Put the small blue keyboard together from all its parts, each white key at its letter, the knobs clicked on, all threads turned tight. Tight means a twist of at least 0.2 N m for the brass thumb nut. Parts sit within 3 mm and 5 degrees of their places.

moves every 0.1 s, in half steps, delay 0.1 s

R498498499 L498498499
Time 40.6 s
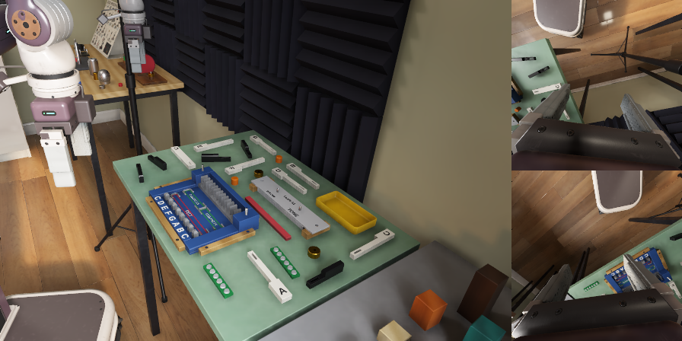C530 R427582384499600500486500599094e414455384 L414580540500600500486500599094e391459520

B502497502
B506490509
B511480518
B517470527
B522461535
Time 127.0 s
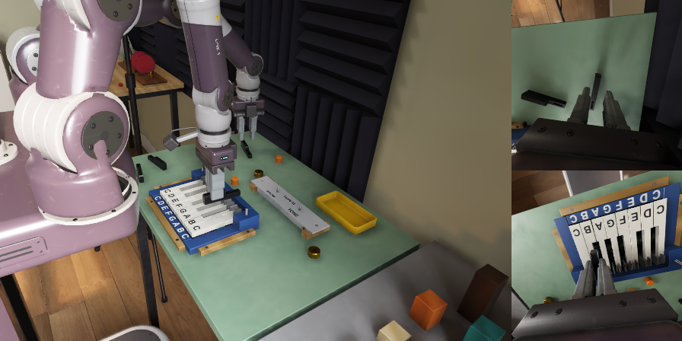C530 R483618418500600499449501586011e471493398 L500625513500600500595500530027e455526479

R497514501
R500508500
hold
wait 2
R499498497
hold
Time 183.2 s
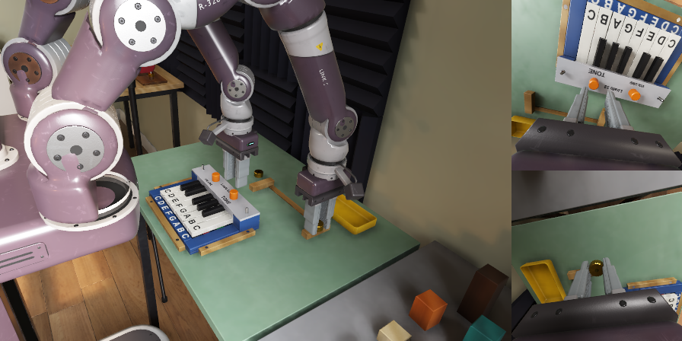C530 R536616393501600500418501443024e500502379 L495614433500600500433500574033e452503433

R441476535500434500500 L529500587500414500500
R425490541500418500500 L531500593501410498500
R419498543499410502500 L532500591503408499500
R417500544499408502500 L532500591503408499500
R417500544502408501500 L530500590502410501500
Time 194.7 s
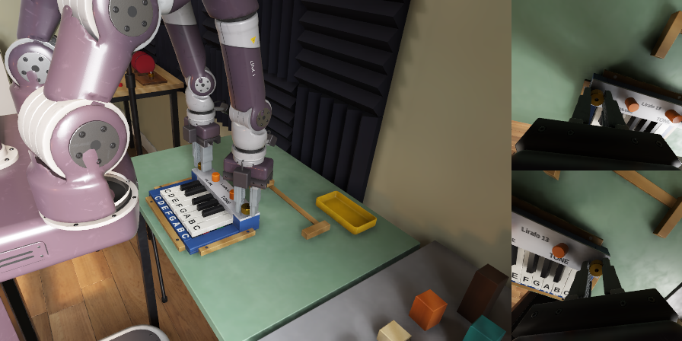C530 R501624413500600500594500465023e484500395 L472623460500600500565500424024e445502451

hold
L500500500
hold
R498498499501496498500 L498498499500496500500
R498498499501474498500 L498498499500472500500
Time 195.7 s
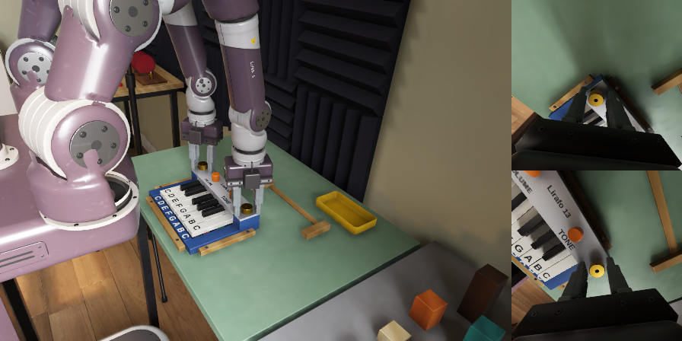C530 R501624413500600500595500531036e484501395 L472623460500600500598500482037e445502451

R498498499500388500500 L498498499500388500500
R498498499500388500500 L498500499500388500500
R499498497500388500500 L498500499500388500500
R499498497500388500500 L498498499502388501500
R498498499500388500500 L499498497502388501500
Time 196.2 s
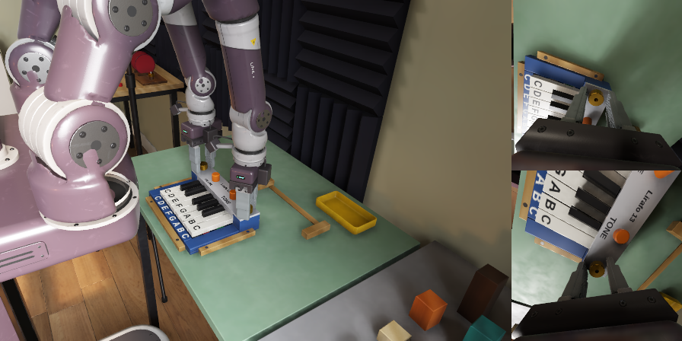C530 R501624413499600500521500598036e484501395 L472623460500600500565500576037e445502451

R498500499500388500500 L499498497500388500500
R498500499498388499500 L498500499500388500500
R498498499499388497500 L498500499500388500500
R500498500500388500500 L498498499500388500500
R498498499500388500500 L498498499500388500500
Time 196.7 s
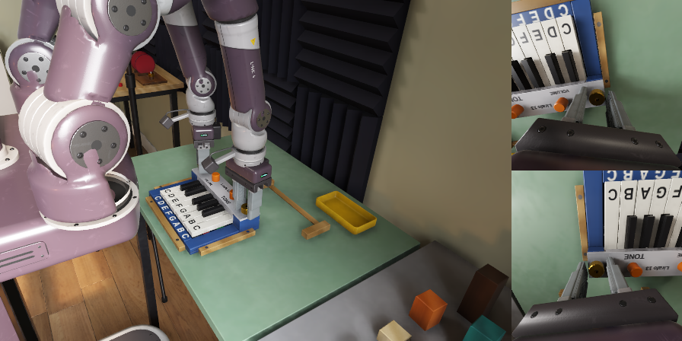C530 R501624413500600500426500567036e484501395 L472623460500600500468500595037e446502451

R498498499500388500500 L498498499500388500500
R498500499500388500500 L498498499500388500500
R501500498500388500500 L498498499501388498500
R501498498501388498500e503498503 L500500500501386498500
R498498499501388498500 L498500499500388500500
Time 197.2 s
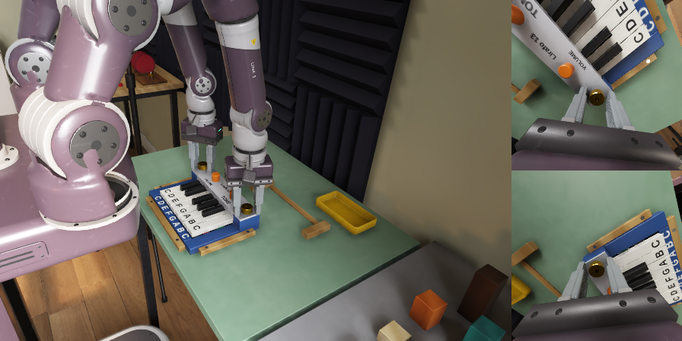C530 R501624413500600500404500470036e484501395 L472623460500600500402500520037e445502451

R498500499500388500500 L498498499500388500500
R498500499498388499500 L498498499500388500500
R498498499501388498500 L499498497500388500500
R498498499501388498500 L498498499500388500500
R498498499500390500500 L498498499500390500500
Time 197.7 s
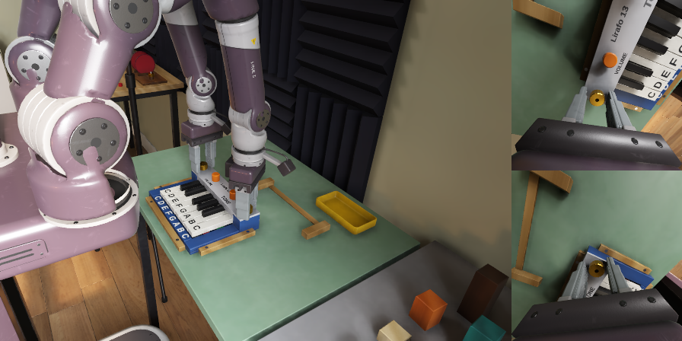C530 R501624413500600500477500403036e484501396 L472623460500600500433499425037e446501451

R498498499500406500500 L498500499502408501500
R498498499500428500476 L498500499502428501476
R498498499500460500500 L498498499500458500500
R498498499500486500500
hold
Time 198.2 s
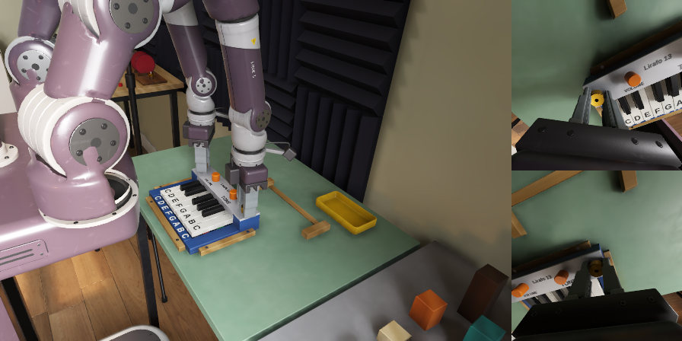C530 R501624413500600500540500409024e484501396 L472623460499600500492500400024e446502452

R500498500500504500500 L498498499500506500500
R500498500500528500500 L498498499500528500500
R500498500501556498500 L498498499500556500500
R500498500500584500500 L498498499500584500500
R500498500500602500500 L498498499500602500500
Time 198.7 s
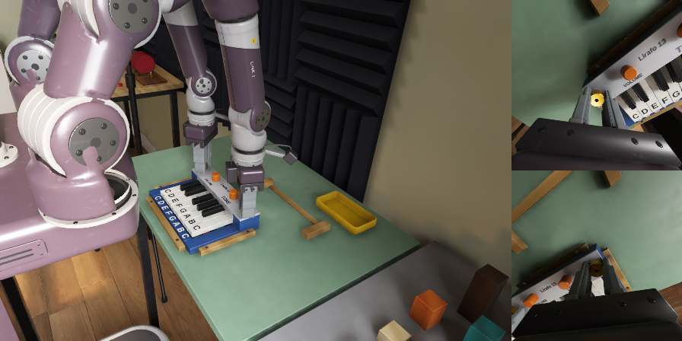C530 R501624413500600500514500401023e484501396 L472623460499600500464500407024e446502451

R500498500500610500500 L498498499498610499500
R499498497500612500500 L500498500498612499500
R499498497500614500500 L500498500500614500500
R499498497500614500500 L500498500500612500500
R499498497500612500500 L498498499500612500500
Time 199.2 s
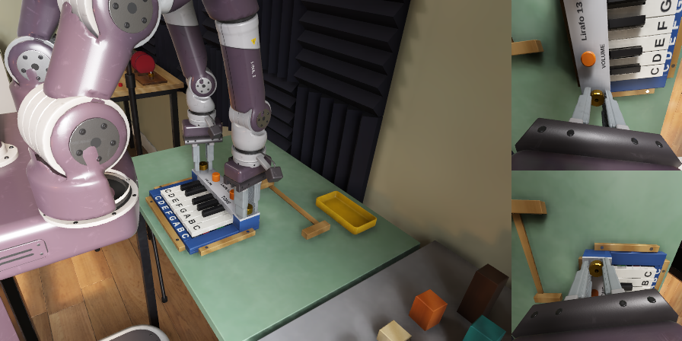C530 R501624413500600500422500437023e484501396 L472623460500600500402500482024e446502451

R498498499500612500500e503500499 L498498499500614500500e494502499
R498498499500612500500 L498498499500614500500
R498498499500612500500 L498498499500612500500
R498498499500612500500 L498498499498612499500
R498498499502612501500 L498498499498612499500
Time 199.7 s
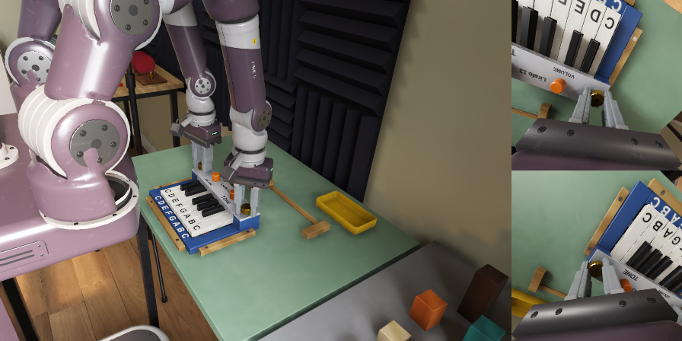C530 R501624413500600499406500535023e484501396 L472623460500600501435500576024e445502451

R496498498502612501500 L498498499500612500500
R496498498500612500500 L500498500500612500500
R498498499500614500500 L500498500500612500500
R498500499502614501500 L498498499500612500500
R497500501502612501500 L499498497500612500500
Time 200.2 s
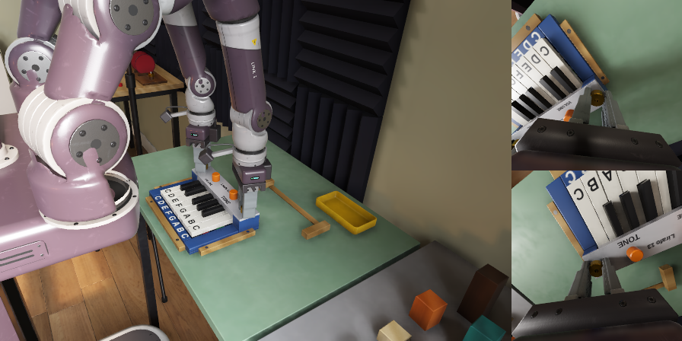C530 R501624413499600500483500599023e484501396 L472623460500600500532500595024e446502451

R497500501500612500500 L499498497500614500500
R497500501500612500500 L499498497500614500500
R497500501502612501500 L499498497500612500500
R499500502503612499500 L499498497500612500500
R499500502500612500500 L499498497500612500500
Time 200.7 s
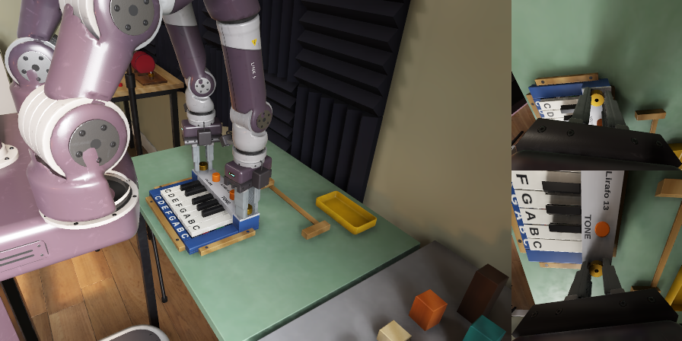C530 R501624412499600500576500565023e485501396 L472623460501600500598499520024e446502451

R499500502500614500500 L499498497500612500500
R499500502501610498500 L499498497500608500500
R499500502503594499500 L499498497500594500500
R499500502502572501500 L499498497500572500500
R499500502500540500500 L499498497500542500500
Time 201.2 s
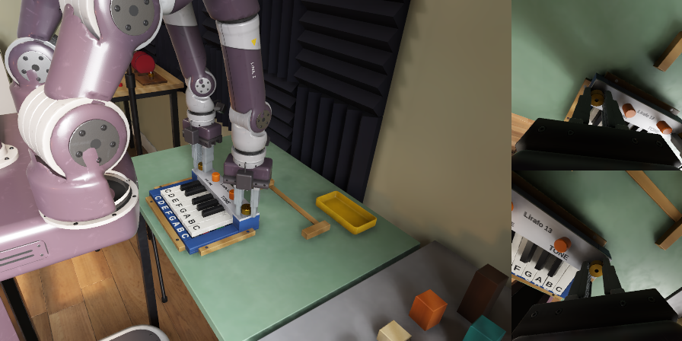C530 R501624413500600500597500476023e485501396 L472623460500600500573500432024e446502451

R499500502501514498500
hold
hold
R499500502500500500513 L498498499500500500513
hold
